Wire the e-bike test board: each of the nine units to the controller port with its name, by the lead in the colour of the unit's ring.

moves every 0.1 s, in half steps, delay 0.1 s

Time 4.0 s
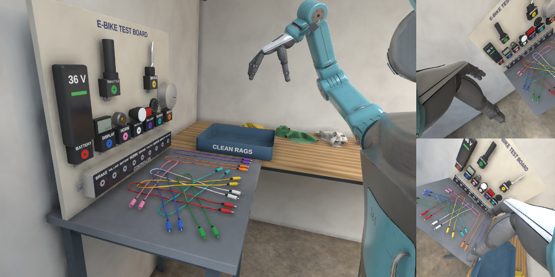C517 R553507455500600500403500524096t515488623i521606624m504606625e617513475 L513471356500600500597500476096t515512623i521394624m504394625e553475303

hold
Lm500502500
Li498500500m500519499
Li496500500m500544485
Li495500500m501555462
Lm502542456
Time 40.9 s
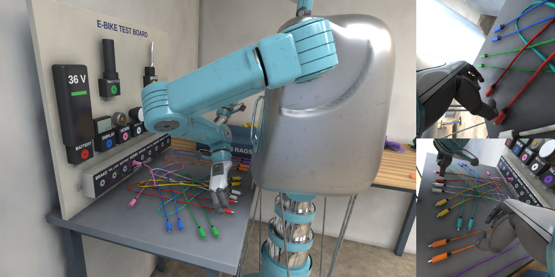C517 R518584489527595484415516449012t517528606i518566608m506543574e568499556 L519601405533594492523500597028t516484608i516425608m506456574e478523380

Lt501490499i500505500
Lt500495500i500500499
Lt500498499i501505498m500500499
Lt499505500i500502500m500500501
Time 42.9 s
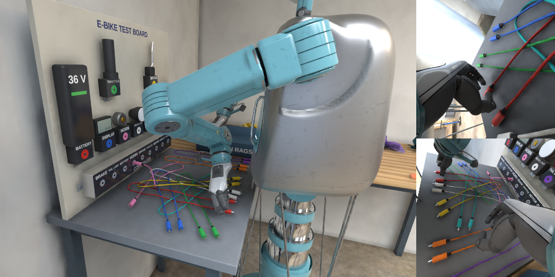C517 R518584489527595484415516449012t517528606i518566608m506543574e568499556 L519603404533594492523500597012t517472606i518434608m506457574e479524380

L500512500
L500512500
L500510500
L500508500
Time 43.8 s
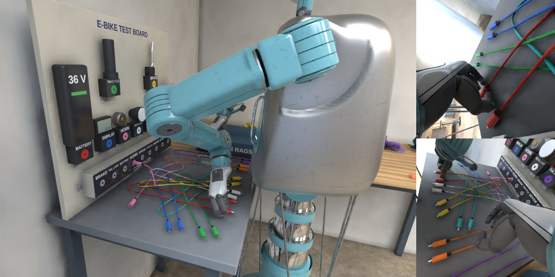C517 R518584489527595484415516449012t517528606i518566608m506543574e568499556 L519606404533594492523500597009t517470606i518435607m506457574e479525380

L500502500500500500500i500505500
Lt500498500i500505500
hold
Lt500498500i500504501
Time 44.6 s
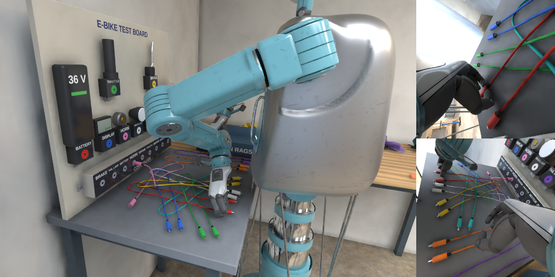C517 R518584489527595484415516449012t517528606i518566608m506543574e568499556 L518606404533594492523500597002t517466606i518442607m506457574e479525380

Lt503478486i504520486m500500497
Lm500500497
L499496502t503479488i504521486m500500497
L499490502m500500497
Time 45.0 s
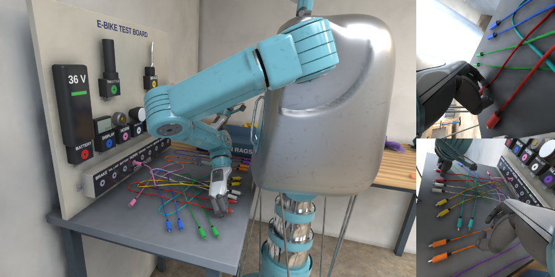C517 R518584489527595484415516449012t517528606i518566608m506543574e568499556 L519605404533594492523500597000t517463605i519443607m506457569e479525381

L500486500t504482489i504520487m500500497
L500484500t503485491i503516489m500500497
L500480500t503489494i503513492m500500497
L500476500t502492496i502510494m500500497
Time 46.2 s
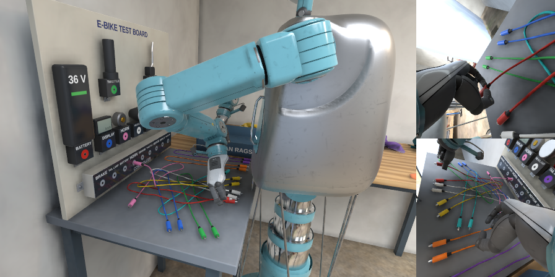C517 R518584489527595484415516449012t517528606i518566608m506543574e568499556 L515594406534594497508500600000t518465605i519443608m506456563e476519376

L471466511500462500500
L471472511500462500500
L471476511500460500500
L471478511500460500500
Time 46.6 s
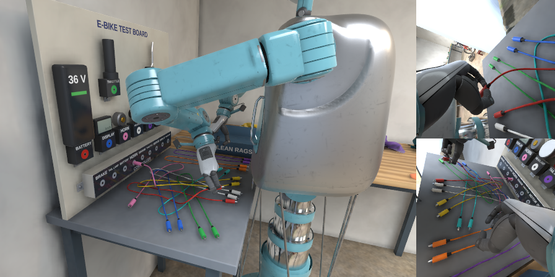C517 R518584489527595484415516449012t517528606i518566608m506543574e568499556 L509588409533594507479500598000t518465605i519443608m506456563e474515369

L471482511501462498500
L472486513501462498500
L472488513500462500500
L471490511500462500500
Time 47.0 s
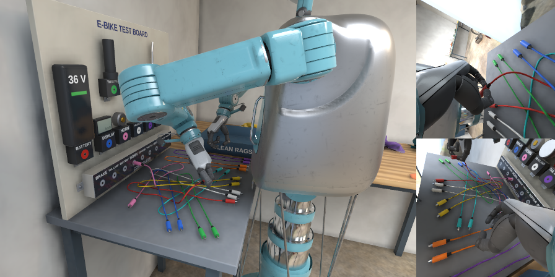C517 R518584489527595484415516449012t517528606i518566608m506543574e568499556 L503584412530594516452500588000t518465605i519443608m506456563e473513363

L472492510500462500500
L472494510500460500500
L471496511500460500500
L471496511500462500500
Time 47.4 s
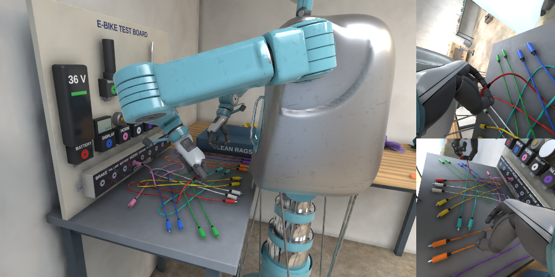C517 R518584489527595484415516449012t517528606i518566608m506543574e568499556 L496583414524594524429500570000t518465605i519443608m506456563e474513357

L472496513500462500500
L472496513500462500500
L471496511500462500500
L471496511502462501500
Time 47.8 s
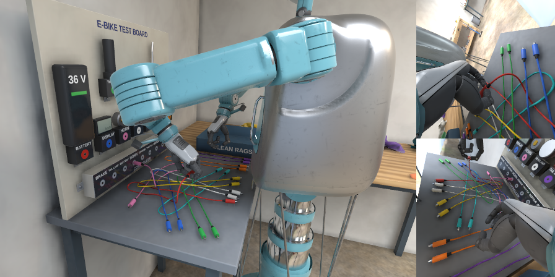C517 R518584489527595484415516449012t517528606i518566608m506543574e568499556 L489582417515594530410500545000t518465605i519443608m506456563e474513353

L471496511502460501500
L472496510500460500500
L472496510500462500500e502492482
L471496511500462500500t501492497i502511493m500499500
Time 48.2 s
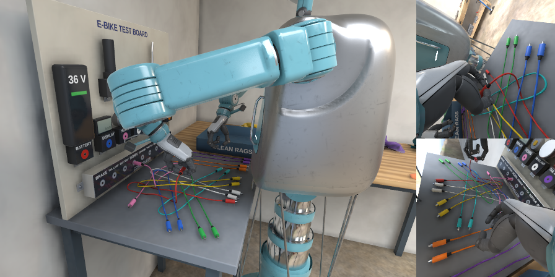C517 R518584489527595484415516449012t517528606i518566608m506543574e568499556 L483581420507594533402500520000t518465605i519443608m506456563e475512349

L469496510500462500500
L471496511500462500500
L471496511500462500500
L472496510502460501500
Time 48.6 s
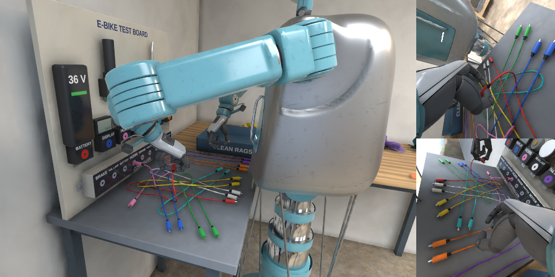C517 R518584489527595484415516449012t517528606i518566608m506543574e568499556 L476580422497594533400500492001t518465606i519443608m506455563e476512345

L472496510502460501500
L471496511500462500500
L471496511500462500500
L471496511500462500500
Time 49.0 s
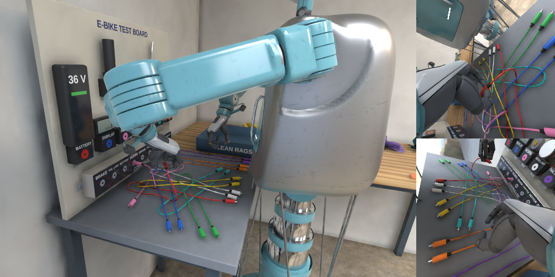C517 R518584489527595484415516449012t517528606i518566608m506543574e568499556 L470580424488594531407500464001t518465606i519443608m506455563e477511342

L472496510502462501500
L472496510502462501500
L473496511500460500500
L471496511500460500500
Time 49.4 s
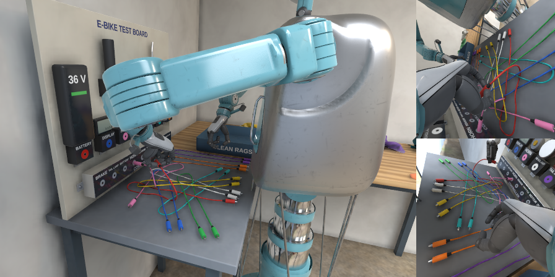C517 R518584489527595484415516449012t517528606i518566608m506543574e568499556 L463579426479594527421500438001t518465606i519443608m506455563e478510339

L471496511500462500500
L471496511500462500500
L471498511500462500500
L469500510501462498500
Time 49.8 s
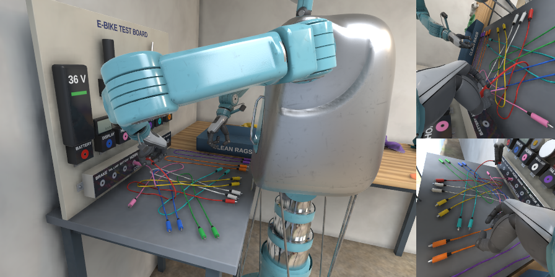C517 R518584489527595484415516449012t517528606i518566608m506543574e568499556 L457578428472594519442500419001t518465606i519443608m506455563e477508339

L467506514499462497500e490484515
L463514516498462496500
L457530517496468492500
L457544517496476488500
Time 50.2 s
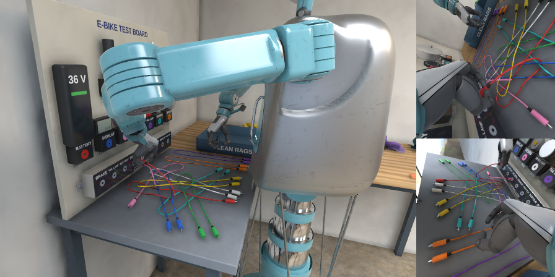C517 R518584489527595484415516449012t517528606i518566608m506543574e568499556 L448582431472595510465500406001t518465606i519443608m506455563e475507344

L467546514496486488500t501490496i502511492
L476538510497496491500t502487494i503513490
L488522507t501488495
Lt501492497i502510493m500500499
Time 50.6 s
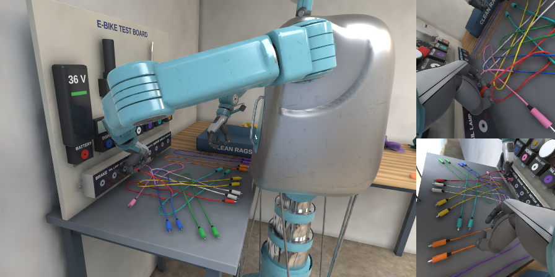C517 R518584489527595484415516449012t517528606i518566608m506543574e568499556 L443590434479597507471500404001t518465606i519443607m506455563e475513351

hold
hold
hold
hold
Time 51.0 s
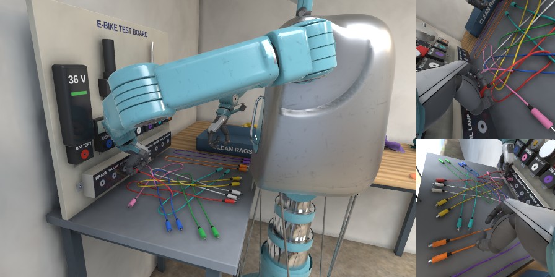C517 R518584489527595484415516449012t517528606i518566608m506543574e568499556 L443590434478597507471500404001t518465606i521443607m506455562e475513351

L494500501501498503500
L489500502501496506500
L488500504
L491500503501500503500
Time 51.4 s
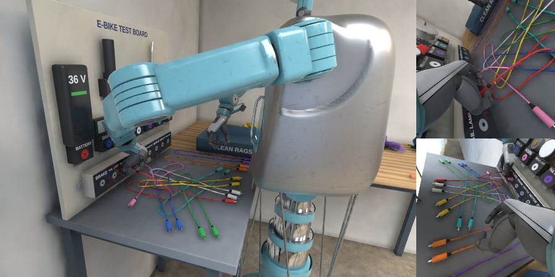C517 R518584489527595484415516449012t517528606i518566608m506543574e568499556 L442590434476597507472500404001t518465606i521443607m506455562e475513351

L493500503
L493498503
L492498502
L492498502
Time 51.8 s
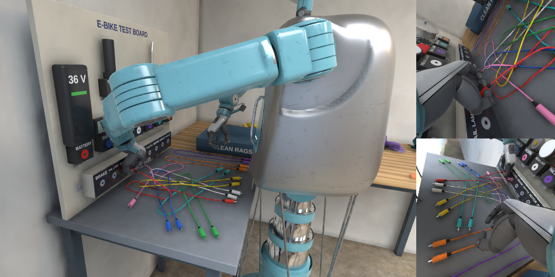C517 R518584489527595484415516449012t517528606i518566608m506543574e568499556 L440589434475597507472500404001t518465606i521443607m506455562e475513352

L490498500t502488494i501512491m500500501
L490496500t502486493i501514490
Lt502484492i503516488
Lt502482491i504518487
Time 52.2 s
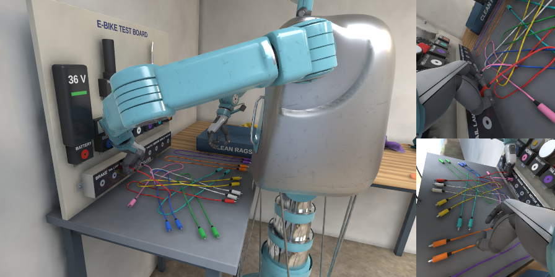C517 R518584489527595484415516449012t517528606i518566608m506543574e568499556 L440589435475597507472500404001t519465606i518443607m506455563e474513353

Lt502480489i505520484
Li505521483
hold
L492500497
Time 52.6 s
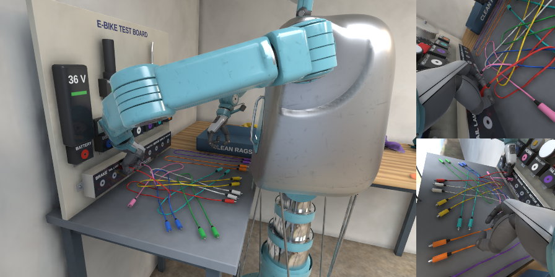C517 R518584489527595484415516449012t517528606i518566608m506543574e568499556 L440589435475597507471500404000t519464605i519443607m506455563e474513353

L489500498
L487498498
L482498498
L477496499
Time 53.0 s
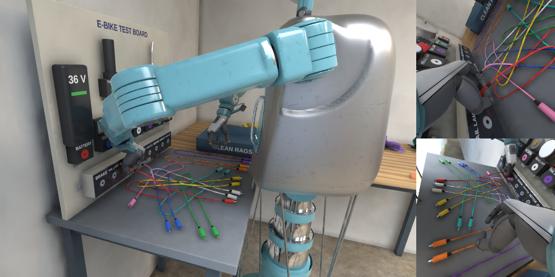C517 R518584489527595484415516449012t517528606i518566608m506543574e568499556 L439590435476597507471500404000t519464605i519443607m506455563e475514353

L472494498
L474494499
hold
Lt501480487i504521485
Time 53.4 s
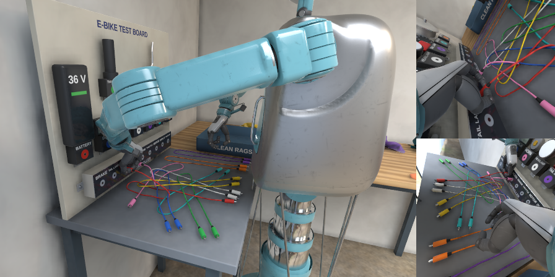C517 R519584489527595484415516449012t517528606i518566608m506543574e568499556 L438590435476597507471500404000t519463605i519442607m506455563e474514354

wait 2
L492496497
L501498498
L504500498
L506500499
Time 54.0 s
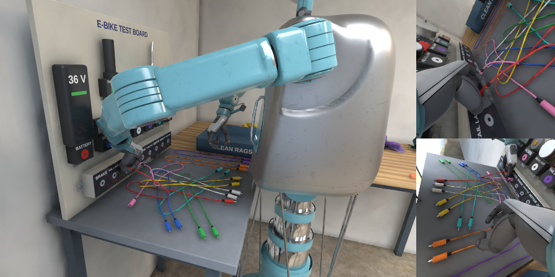C517 R518584489527595484415516449012t517528606i518566608m506543574e568499556 L438589435475597507472500404000t518463605i519442608m506455563e474514353

L503500499
L501500498t502484490i503517489
Lt501494497i501507497
Lt500501500i500500501
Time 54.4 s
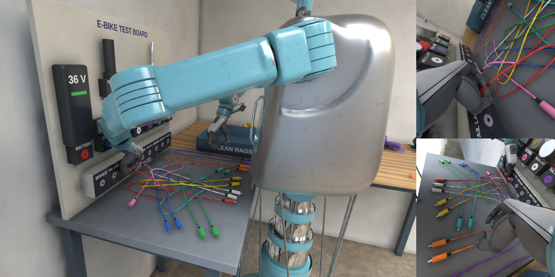C517 R518584489527595484415516449012t517528606i518566608m506543574e568499556 L438589435475597507472500404000t518463605i519442608m506455563e474514353

Lt500501500i500499500
Lt500502500i500498499
Lt500502501i500498499
Lt500506500i499494499m500501502
Lt500507501i499493500m500501505
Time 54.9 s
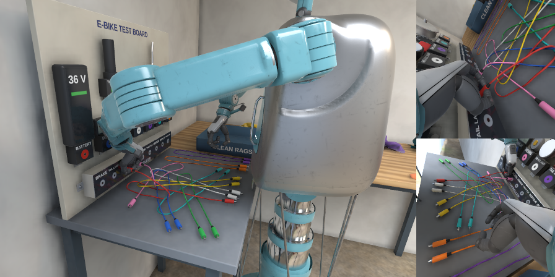C517 R518584489527595484415516449012t517528606i518566608m506543574e568499556 L438589434475597507472500404004t518466606i519439608m506455563e474514353

Lt500505500i499495500m500502507
Li500499500m500501507
Li500501500m500500506
Le493480507
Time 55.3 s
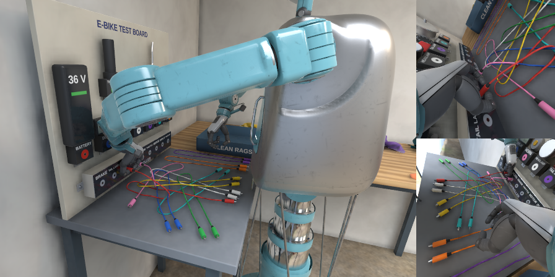C517 R518584489527595484415516449012t517528606i518566608m506543574e568499556 L438590434475597507472500404012t518472606i518434608m506457572e475514353

Lm500500502e488464514
L499498502m500500501e486458517
Lm500500501e489462517
Le490464522
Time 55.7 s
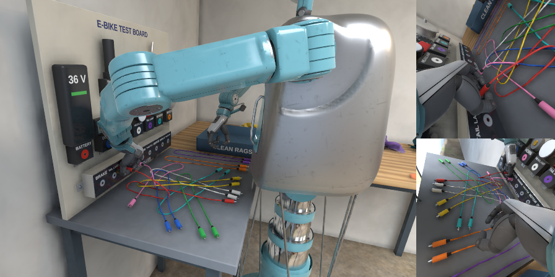C517 R518584489527595484415516449012t517528606i518566608m506543574e568499556 L439590435475597507472500404011t518472606i518434608m506457574e472506356

Le493466522
Le494470520
Le494474520
Le495474521
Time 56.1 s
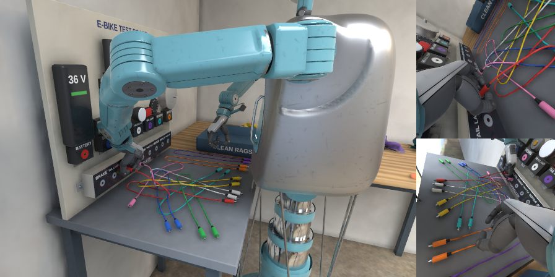C517 R518584489527595484415516449012t517528606i518566608m506543574e568499556 L438589435475597507472500404011t518472606i518434608m506457574e471499360

Le498478518
R499500502500498500500 Le499480516
R494498513504490501500 L508488496
R489492527509480501500 L519472493
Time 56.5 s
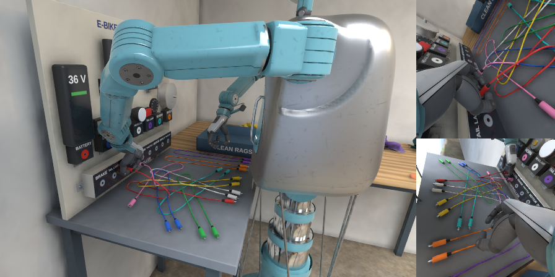C517 R518584489527595485416516448012t517528606i518566608m506543574e567499556 L439589434475597507472500404012t518472606i518434608m506457574e470495363

R485488536512472503500e500494500 L528462487500490500500
R482486541514468505500e497492501 L531464483500478500500
R481486545515466506500 L528476480502470501500
R480486544515464506500 L521488480502466501500
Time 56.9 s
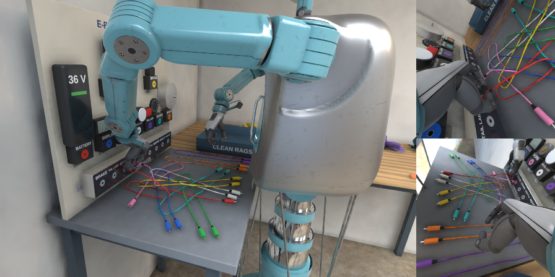C517 R514581499525597502430520432012t517528606i518566608m506543574e567496556 L445582431474596504485500401012t518472606i518434608m506457574e471483360

R480486544514464507500 L515494478502464501500e505478486
R481486545513464509500 L513500477499462502500e504496473
R482486544513464509500 L512504475497460501500e502510468
R481486543513464509500 L511506476497462501500e501520470
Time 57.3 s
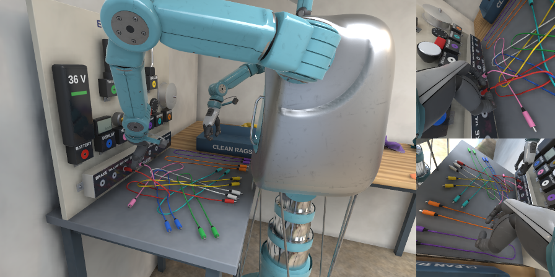C517 R510578508518597515446523419012t517528606i518566608m506543574e566494556 L447581426472596498509500400012t518472606i518434608m506457574e471481356

R480486544513466509500 L508504481499464502500e502528468
R482488544512466511500 L507506483501462503500e502534468
R482488544511464512500 L505506482501462503500e502536475
R482488544509464511500 L503510481499462502500e503542478
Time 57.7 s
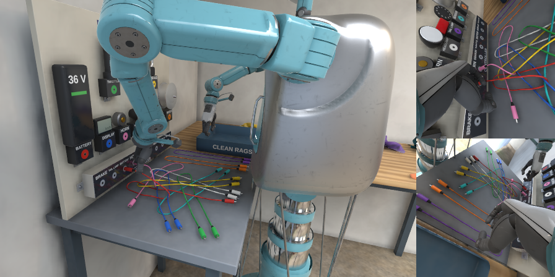C517 R505575519503596528469528409012t517528606i518566608m506543574e566493556 L449582421473596488540500408012t518472606i518434608m506457574e472488350

R483486539508468510500 L501510484499464502500e504546483
R486490532508474510500 L501512484499464502500e505546486
R492494519505484506500 L500512483499462502500e504546493
R497498508 L500512483499462502500e503538499
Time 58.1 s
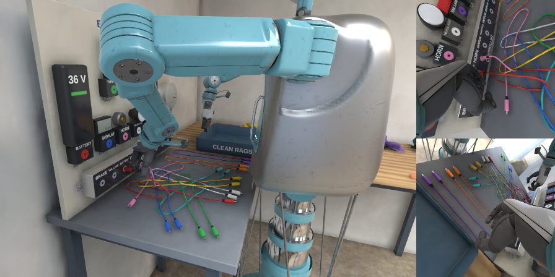C517 R502573526491594532485531406012t517528606i518566608m506543574e567492556 L450585417477595480563500423012t518472606i518434608m506457574e473497347

L498514484499462502500e500530510
L497516486499464502500e499524516
L496518485499464502500e498522521
L494518484499462502500
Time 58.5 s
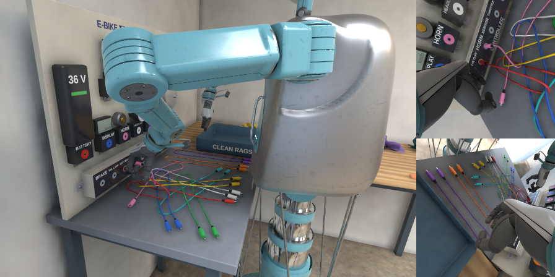C517 R502573526491594533485531406012t517528606i518566608m506543574e567492556 L449588414482595474582500443012t518472606i518434608m506457574e473503349

L492518487499462502500
L492520487497464501500
L492522487497464501500
L490522486499462502500
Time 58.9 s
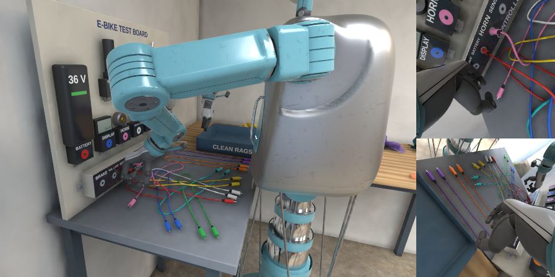C517 R502573526491594533485531406012t517528606i518566608m506543574e567492556 L448592410490594469595500468012t518472606i518434608m506457574e473509354

L491520489499466502500
L492516490497474501500e501512523
L495510494497484501500
hold
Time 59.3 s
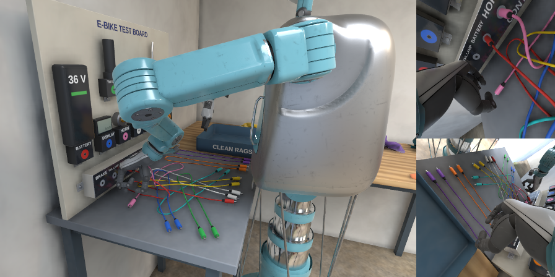C517 R502573526491594533485531406012t517528606i518566608m506543574e567492556 L447595408495594466599500486012t518472606i518434608m506457574e473512358

hold
hold
L500514507
L500530514497500501500
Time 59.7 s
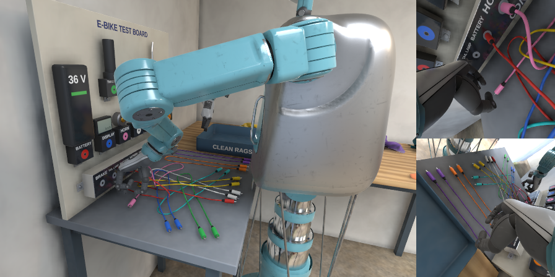C517 R502573526491594533485531406012t517528606i518566608m506543574e567492556 L446596408496594466599500487012t518472606i518434608m506457574e473513359

L502538516494500501500
L501538513494500501500
L501532506
L502524501
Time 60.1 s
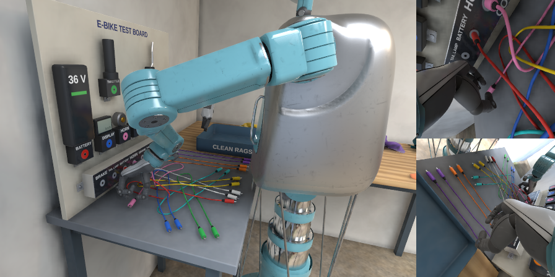C517 R502573526491594533485531406012t517528606i518566608m506543574e567492556 L447604411496593463599500488012t518472606i518434608m506457574e475518365

L500512500
hold
hold
Lt500497500i500503500
Lt500495500i500505500
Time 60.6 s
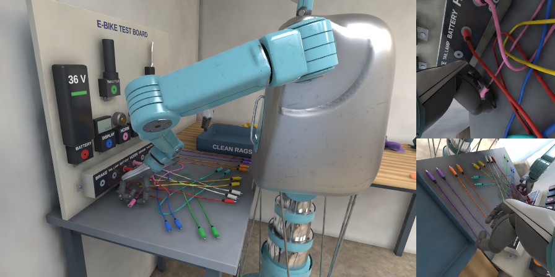C517 R502573526491594533485531406012t517528606i518566608m506543574e567492556 L447606411495593463599500488011t518472606i518435608m506457574e475519365

L502502501
Li501505500
Lt500498500i501505500
hold
